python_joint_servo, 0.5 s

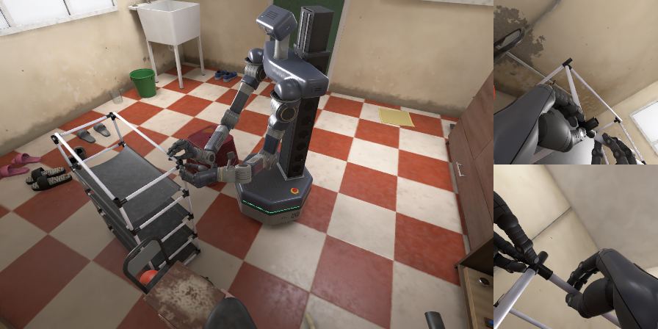R joints -33 46 -33 34 38 60 -24, 586 250 730, 84 52 13, -14 -2 99, 7, tips 14 34 124, 23 56 125, 7 57 125, -10 43 56, -22 42 51. L joints -1 14 47 103 68 -60 27, 539 330 724, 69 -72 4, -73 -69 2, 7, tips 15 -36 124, 24 -58 126, 6 -57 125, -10 -40 66, -21 -39 59. Torso joints 246. Base. Camera 493 1088 1392, -20 -72 -67, -97 26 1
right.servo_j([-0.580, 0.805, -0.583, 0.598, 0.670, 1.049, -0.422])
right.gripper.move(0.007)
right.move_thumb(0.014, 0.034, 0.124)
right.move_index(0.023, 0.056, 0.125)
right.move_middle(0.007, 0.057, 0.125)
right.move_ring(-0.010, 0.043, 0.056)
right.move_little(-0.022, 0.042, 0.051)
left.servo_j([-0.018, 0.240, 0.812, 1.802, 1.179, -1.052, 0.476])
left.gripper.move(0.007)
left.move_thumb(0.015, -0.036, 0.124)
left.move_index(0.024, -0.058, 0.126)
left.move_middle(0.006, -0.057, 0.125)
left.move_ring(-0.010, -0.040, 0.066)
left.move_little(-0.021, -0.039, 0.059)
torso.move(0.246)
base.move(0.000, 0.000, 0.000)

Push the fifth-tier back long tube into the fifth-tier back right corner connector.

right.servo_j([-0.579, 0.797, -0.587, 0.612, 0.664, 1.042, -0.425])
right.gripper.move(0.000)
right.move_thumb(0.020, 0.054, 0.117)
right.move_index(0.021, 0.044, 0.121)
right.move_middle(0.006, 0.052, 0.123)
right.move_little(-0.021, 0.042, 0.051)
left.servo_j([0.021, 0.249, 0.825, 1.797, 1.203, -1.112, 0.461])
left.gripper.move(0.008)
left.move_index(0.023, -0.057, 0.125)
left.move_middle(0.007, -0.062, 0.127)
left.move_ring(-0.010, -0.040, 0.065)
